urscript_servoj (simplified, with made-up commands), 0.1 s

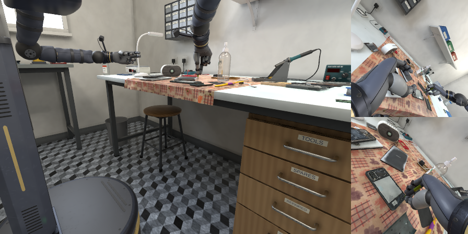R joints 65 44 -92 91 47 -30 37, 596 -138 816, 9 11 -99, 85 50 14, 1, tips 15 40 123, 24 58 126, 6 52 123, -10 43 56, -22 42 51. L joints -17 27 6 103 121 -36 -4, 470 230 905, 29 -96 0, -96 -29 0, 35, tips 15 -22 124, 24 -72 125, 6 -72 125, -10 -40 66, -22 -39 59. Torso joints 704. Base. Camera -69 -724 856, 63 72 -29, 75 -66 0
right: servoj([1.1411, 0.7647, -1.6091, 1.5893, 0.8230, -0.5254, 0.6535])
right: rq_move(253)
right: set_thumb([0.015, 0.040, 0.123])
right: set_index([0.024, 0.058, 0.126])
right: set_middle([0.006, 0.052, 0.123])
right: set_ring([-0.010, 0.043, 0.056])
right: set_little([-0.022, 0.042, 0.051])
left: servoj([-0.2899, 0.4783, 0.1126, 1.7991, 2.1125, -0.6256, -0.0646])
left: rq_move(162)
left: set_thumb([0.015, -0.022, 0.124])
left: set_index([0.024, -0.072, 0.125])
left: set_middle([0.006, -0.072, 0.125])
left: set_ring([-0.010, -0.040, 0.066])
left: set_little([-0.022, -0.039, 0.059])
set_torso([0.704])
set_base([0.000, 0.000, 0.0000])

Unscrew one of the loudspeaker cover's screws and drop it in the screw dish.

right: servoj([1.2426, 0.7517, -1.7530, 1.5034, 1.2364, -0.3815, 0.2204])
right: rq_move(255)
right: set_thumb([0.017, 0.055, 0.117])
right: set_index([0.021, 0.045, 0.121])
right: set_middle([0.006, 0.049, 0.122])
right: set_ring([-0.011, 0.043, 0.056])
right: set_little([-0.021, 0.041, 0.052])
left: servoj([-0.2871, 0.4805, 0.1104, 1.7987, 2.1112, -0.6232, -0.0606])
left: rq_move(163)
left: set_thumb([0.016, -0.022, 0.124])
left: set_index([0.024, -0.071, 0.125])
left: set_little([-0.021, -0.039, 0.059])
set_torso([0.703])
set_base([0.000, 0.000, 0.0003])
